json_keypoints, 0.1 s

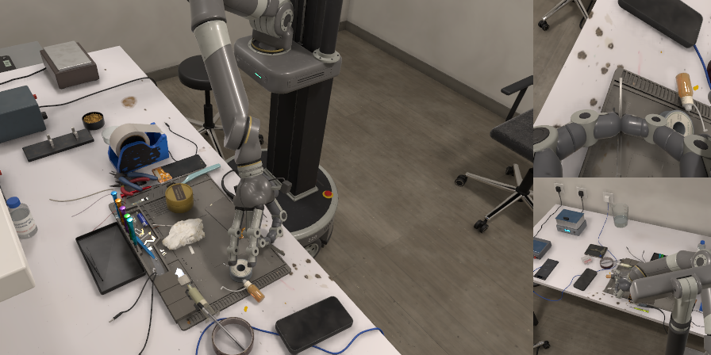R 470 599 45, 7 58 -81, 93 25 27, 0, tips 0 -13 158, 30 103 173, 0 7 159, -30 103 173. Camera 913 1159 905, -45 -59 -67, -82 57 5
{"arm": {"points": [460.7, 528.8, 141.6, 460.4, 596.4, 42.0, 479.0, 601.5, 47.3], "thumb": [0.0, -12.8, 157.5], "index": [30.3, 102.6, 172.7], "middle": [0.0, 7.3, 159.5], "ring": [-30.3, 102.8, 172.5]}}

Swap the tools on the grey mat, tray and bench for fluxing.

{"arm": {"points": [490.6, 506.9, 139.4, 494.8, 574.3, 39.7, 514.0, 578.1, 45.1], "thumb": [0.0, -10.4, 156.0], "index": [30.3, 102.3, 172.9], "middle": [0.0, 3.8, 157.8], "ring": [-30.3, 102.7, 172.6]}}
